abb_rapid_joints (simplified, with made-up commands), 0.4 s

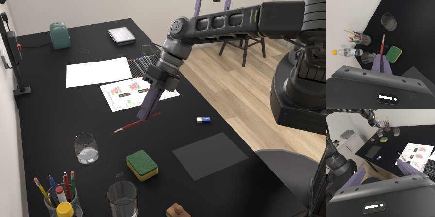R joints 59 32 66 100 9 69 96, 473 -95 293, -9 84 -54, 99 0 -16, 110. L joints -93 -28 -98 113 90 -66 13, 496 508 202, 28 51 -81, -20 -80 -57, 6. Torso joints 498. Camera 163 1155 766, 31 -74 -60, -93 -38 -1
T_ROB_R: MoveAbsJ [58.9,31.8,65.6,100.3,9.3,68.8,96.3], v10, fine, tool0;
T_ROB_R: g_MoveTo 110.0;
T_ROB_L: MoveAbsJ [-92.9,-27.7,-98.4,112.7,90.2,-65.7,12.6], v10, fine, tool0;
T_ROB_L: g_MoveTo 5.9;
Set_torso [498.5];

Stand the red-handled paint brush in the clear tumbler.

T_ROB_L: MoveAbsJ [-87.5,-25.0,-99.1,110.3,89.6,-67.7,-7.0], v200, fine, tool0;
T_ROB_L: g_MoveTo 0.0;
